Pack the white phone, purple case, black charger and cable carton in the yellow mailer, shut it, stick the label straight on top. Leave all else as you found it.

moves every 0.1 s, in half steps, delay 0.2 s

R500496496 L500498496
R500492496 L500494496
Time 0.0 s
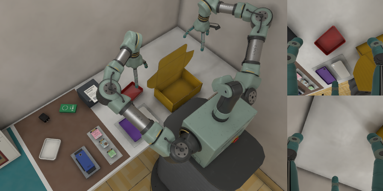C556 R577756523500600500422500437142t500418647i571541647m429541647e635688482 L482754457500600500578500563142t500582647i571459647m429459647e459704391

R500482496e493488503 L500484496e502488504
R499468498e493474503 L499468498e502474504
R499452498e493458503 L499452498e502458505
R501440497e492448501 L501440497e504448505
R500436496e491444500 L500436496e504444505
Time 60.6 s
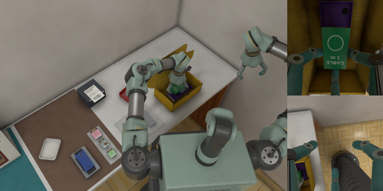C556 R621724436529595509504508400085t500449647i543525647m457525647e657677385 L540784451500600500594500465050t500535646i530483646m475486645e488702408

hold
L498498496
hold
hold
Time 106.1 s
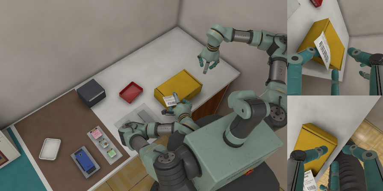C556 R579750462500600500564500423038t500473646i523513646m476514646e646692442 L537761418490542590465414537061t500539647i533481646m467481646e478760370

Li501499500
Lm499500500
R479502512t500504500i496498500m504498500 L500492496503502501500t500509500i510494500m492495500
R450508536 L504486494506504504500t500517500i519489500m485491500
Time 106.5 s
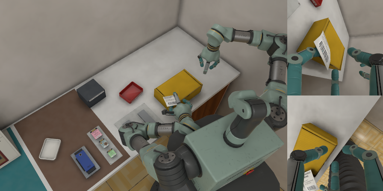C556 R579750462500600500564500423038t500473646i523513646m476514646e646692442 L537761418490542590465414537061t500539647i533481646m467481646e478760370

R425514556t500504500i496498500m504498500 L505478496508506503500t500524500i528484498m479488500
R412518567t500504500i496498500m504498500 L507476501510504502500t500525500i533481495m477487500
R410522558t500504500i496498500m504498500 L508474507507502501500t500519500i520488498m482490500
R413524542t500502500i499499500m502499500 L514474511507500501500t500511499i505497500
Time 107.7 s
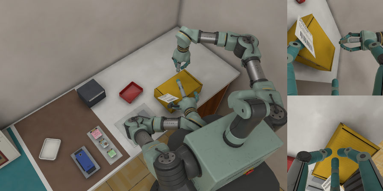C556 R543763472501600500563499422012t500485645i511506645m488507644e609699449 L544753427487532594467409526134t500575646i565462646m436463647e487757378

L528492542508488499500
L529492544509488500500
L526494543509488500500
L525496541511490499500
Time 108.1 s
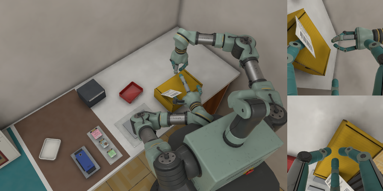C556 R542763471500600500563500422019t500482647i515509647m485509646e609700449 L549752435480527594464408519134t500575646i565462646m435463647e494753383

L524496538511492499500
L525496535511494499500
L523496531512494501500
L521498528512496501500
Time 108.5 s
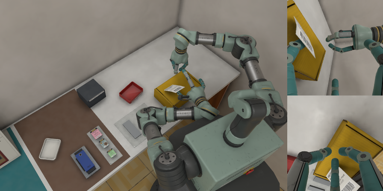C556 R542763471500600500563500422019t500482647i515509647m485509646e609700449 L553751442474521594463408511134t500575646i565462646m435463647e500750387

L520496524512498501500
L517496519512500501500
L516496510512502501500
L511494504512504501500
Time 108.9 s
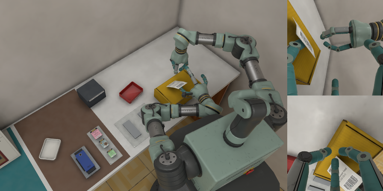C556 R542763471500600500563500422019t500482647i515509647m485509646e609700449 L557751448471515595464407504134t500575646i565462646m435463647e504747389

L506494499509504500500
hold
L502496495503502501500
hold
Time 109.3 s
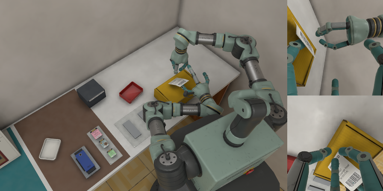C556 R542763471500600500563500422019t500482647i515509647m485509646e609700449 L559750449473509596465406498134t500575646i565462646m435463647e505745390

hold
hold
hold
R494502476 L500504496503500501500
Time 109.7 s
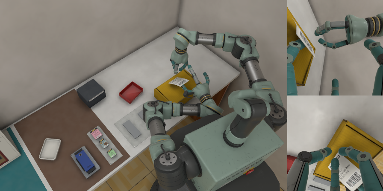C556 R542763471500600500563500422019t500482647i515509647m485509646e609700449 L559750449474508596465406498134t500575646i565462646m435463647e505745390

R489506457 L503510492507500501500
R484510441 L504516489510500502500
R485512439 L503518488511500504500
R486516445 L503518488511500504500
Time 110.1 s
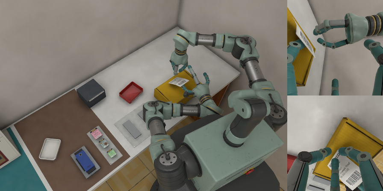C556 R541764467500600500563500422019t500482647i515509647m485509646e609701449 L559752449474506596466406496134t500575646i565462646m435463647e505746390

R489520452 L503518488511500504500
R493528466 L504518489511500504500e504502500
R499536478 L502516490509500505500
R501536488 L503510492
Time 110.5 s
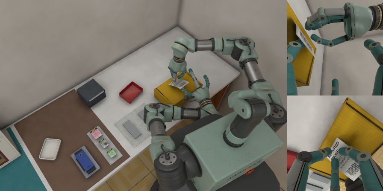C556 R539768459500600500563500422019t500482647i515509647m485509646e609703449 L560755447474499596468406490134t500575646i565462646m435463647e507748389

R502530495 L500504496503500501500i499501501
R501522497 L500498496
R499516498
R499512498t500499500
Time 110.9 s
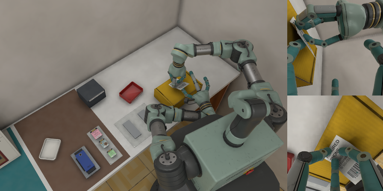C556 R539774457500600500563500422019t500482647i515509647m485509646e609707449 L561757446474495596470406487134t500575646i565463647m435463647e507749388

Ri501500500
hold
hold
Rt500498501 Li498501500
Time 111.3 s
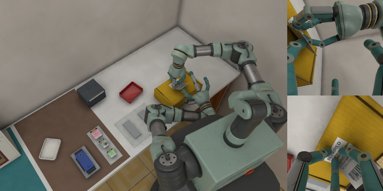C556 R539774457500600501563501422019t500483646i515509646m485509646e609708449 L561757446474495596469406487134t500575646i565462647m435463647e507749388

Li498501500
Rt500497501m500500501
L497498499
hold
Ri501500501
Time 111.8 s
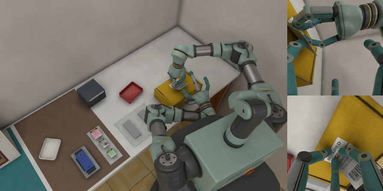C556 R539774457500600500563501422019t500483646i515509646m485509646e609708449 L561757446474495596469406487134t500575646i565462646m435463647e507748389

Rt500497501m499501501
Rt500497502
Rt500496502
L500498500
L496496502
Ri502500501 L494492507
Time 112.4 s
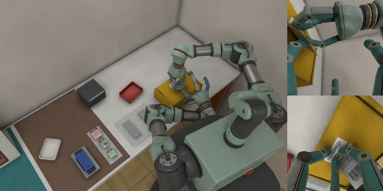C556 R539774457500600500563500422019t500483646i515509646m485509646e609708449 L560757446474495596469406487133t500575646i564463647m435463647e507748389

L490488511
Rt500495502 L487486515
L489484509
L495484502i499499500
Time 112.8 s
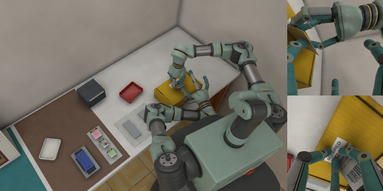C556 R539774457500600500563501422019t500483646i515509646m485509646e609708449 L559756448473495596470406487133t500575646i565464647m435463647e506747389

Ri502500502m498502502 L500484496
L504484494
L503486492
Rt500495502 L502492495i501500500
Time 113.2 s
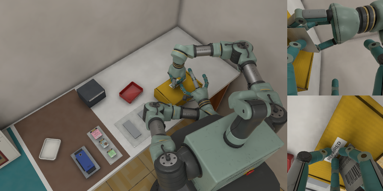C556 R539774457500600500563500422019t500482646i515509647m485508647e609708449 L559753448474495596469406487133t500575646i564463646m435463647e505746390

hold
hold
Rt500495502
L499496498
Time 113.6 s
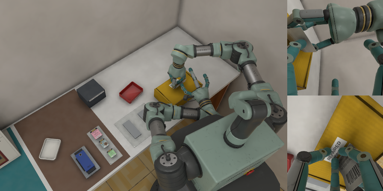C556 R539774457500600500563500422019t500482647i515509647m485508647e608707449 L559752448474495596469406487134t500575646i565462646m435463647e506746390

Ri503500501 L504490494
Rm497503501 L506482489
L511478482
L512476479
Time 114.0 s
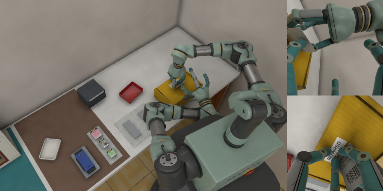C556 R539774457500600500563500422019t500482647i515509647m485508647e608707449 L560751447474495596469406487134t500575646i565462646m435463647e506746390

L517480475e515522489
Ri503500501 L514482467e511534480
L483488444500506500500e474552463
L447488421502510499500e432554452
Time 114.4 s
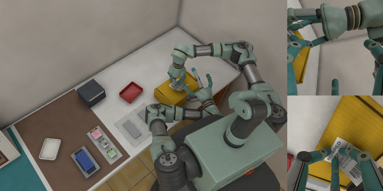C556 R539774457500600500563501422019t500482646i515509647m485509647e608707449 L563748443474495596469406487134t500575646i565462646m435463647e508750388

L415492409502510499500e405556442
L402492410e404554434
L398494417e406548429
L403496423e410538429
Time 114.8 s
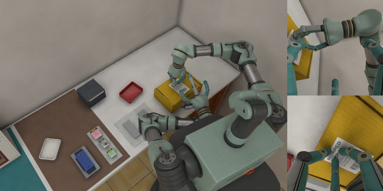C556 R539774457500600501563501422020t500482646i515509647m485509646e609708449 L552747429479495598468406489134t500575646i565463646m435463647e495760378

L431496446e436522450
L464498470
L490498492
Ri504500501
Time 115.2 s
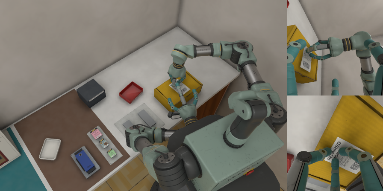C556 R539774457500600501563501422020t500482646i515509647m485509646e609708449 L539746419479495598468406489134t500575646i565463646m435463647e484765369

hold
hold
Rt500494503
R501502497
R501488497m497501502
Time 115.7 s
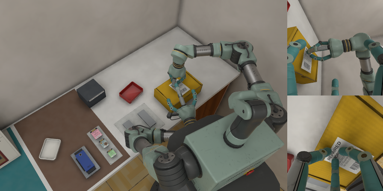C556 R539774457500600501563501422020t500482646i516509646m485509646e609708449 L539746419479495598468406488134t500575646i565463646m435463647e484765369

R512480483i502501501
R533476461i498500500m499500500
R540484449t500502499m502499499
R532500459t500505497i497500499
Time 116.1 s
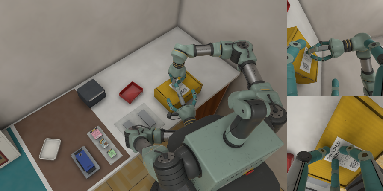C556 R540773456500600500563500422027t500477649i519509647m482511648e611706449 L538746419479495598468406488134t500575646i565463646m435463647e484765369

R513516481m502499499
R502524495
R497522499t500501500
hold
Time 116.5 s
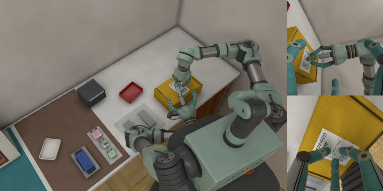C556 R545773450500600500563500422021t500482646i516509647m484509647e615707449 L539746419479495598468406488134t500575646i565463646m435463647e484765369

R500500496
R500488496m500499500
R510480482t500499501
R526476462
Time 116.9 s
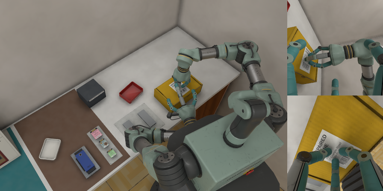C556 R545774450500600500563501422020t500483646i515509646m484509647e615708449 L539746419479495598468406488134t500575646i565463646m435463647e484765369

R536486453
R528502465
R512516483
R502522495
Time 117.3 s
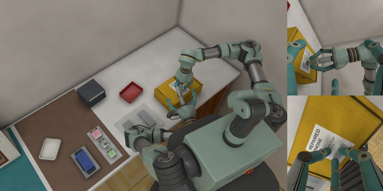C556 R549772445500600500563500422020t500482647i515509646m484509647e619707449 L538746419479495598468406488134t500575646i565463646m435463647e484765369

R499520498
hold
R502498495
R502478495
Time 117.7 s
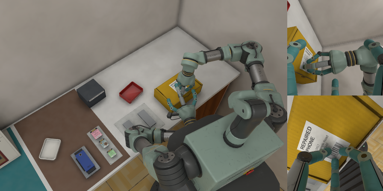C556 R550775444500600501563501422019t500484646i515509646m485509646e620708449 L539746419479495598468406488134t500575646i565463646m435463647e484765369

R500470496
R498472496t500499500
hold
hold
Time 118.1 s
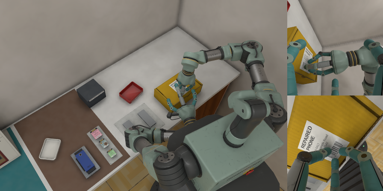C556 R550772444500600500563500422020t500482647i515509646m485509646e620706449 L539746419479495598468406488134t500575646i565463646m435463647e484765369

hold
Rt500501500
R506476504t500492500i507504500m493504500
R519440513i508504500m492505500
R543416527
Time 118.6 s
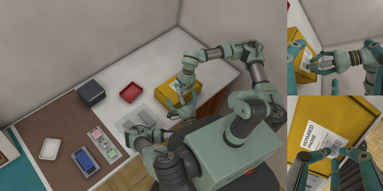C556 R550771444500600500563500422020t500482647i516509646m484509646e620706449 L539746419479495598468406488134t500575646i565463646m435463647e484765368

R567418536
R591436544
R602450550
R608456554
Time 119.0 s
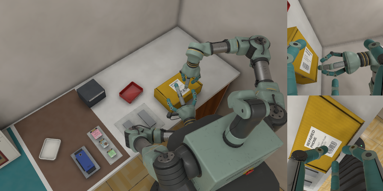C556 R558759449500600500563500422037t500474647i523513646m477514647e630697447 L538746419479495598468406488134t500575646i565463646m435463647e484765369

R608458554
R588466543
R553478524
hold
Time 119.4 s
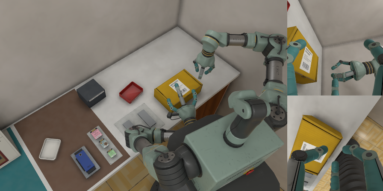C556 R577751459500600500563500422038t500474647i523513646m477514647e647693442 L539746419479495598468406488134t500575646i565463646m435463647e484765368

hold
hold
hold
hold
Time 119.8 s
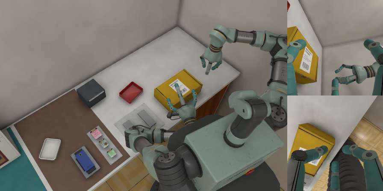C556 R581750461500600500563500422038t500474647i523513646m477514647e649692441 L539746419479495598468406488134t500575646i565463646m435463647e484765368

hold
hold
hold
hold
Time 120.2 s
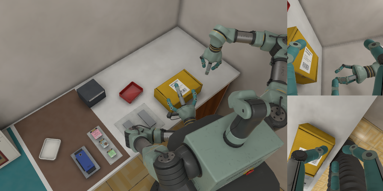C556 R581750461500600500563500422038t500474647i523513646m477514647e649692441 L539746419479495598468406488134t500575646i565463646m435463647e484765368

hold
hold
hold
hold
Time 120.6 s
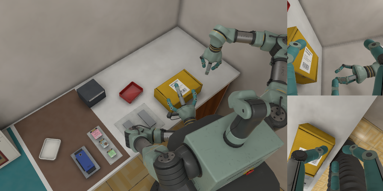C556 R581750461500600500563500422038t500474647i523513646m477514647e649692441 L539746419479495598468406488134t500575646i565463646m435463647e484765368

done
